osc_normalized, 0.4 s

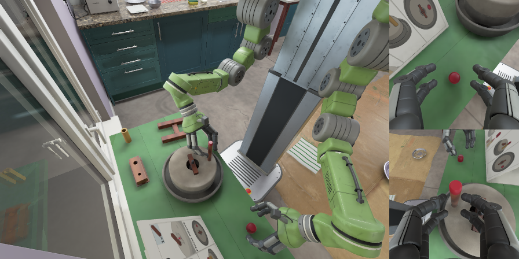R 472 -14 131, 1 67 -74, 100 -2 -1, 26, tips 18 -21 147, 18 21 147, -18 21 146, -18 -21 147. L 513 259 59, 28 -51 -81, -87 -49 0, 70, tips 18 43 147, 18 -43 147, -18 -43 147, -18 42 147. Base. Camera 749 223 672, -43 -48 -76, -76 65 1

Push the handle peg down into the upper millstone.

[0.009, -0.006, 0.142, 0.000, 0.000, 0.000, 0.59, 0.000, 0.000, 0.000, 0.000, 0.000, 0.000, 0.000, 0.000, 0.000, 0.000, 0.000, 0.000, 0.000, 0.000, 0.000, 0.000, 0.000, 0.000, -0.11, 0.000, 0.000, 0.000, 0.000, 0.000, 0.000, 0.000, 0.000, 0.000, 0.000, 0.000, 0.000, 0.000, 0.000, 0.000]
